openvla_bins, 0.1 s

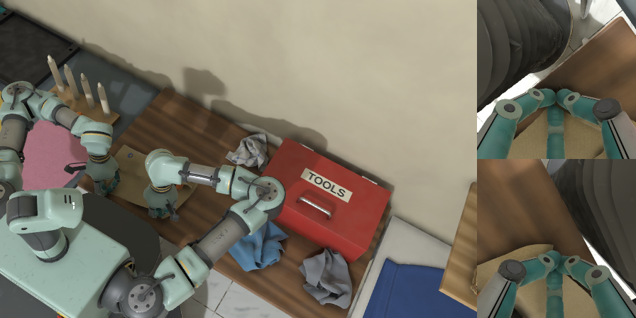R -238 163 1264, -17 61 78, -98 -9 -15, 0, tips 0 -3 146, -2 7 146, -13 5 145. L -421 95 1319, -14 67 73, -75 -55 37, 3, tips 0 8 147, 8 -5 148, -9 -6 147. Base. Camera 1232, 10 -51 -85

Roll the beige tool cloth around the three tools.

128 128 128 128 128 128 56 128 128 128 128 128 128 128 128 128 128 128 128 128 128 128 0 128 128 128 128 128 128 129 129 128 128 128 128
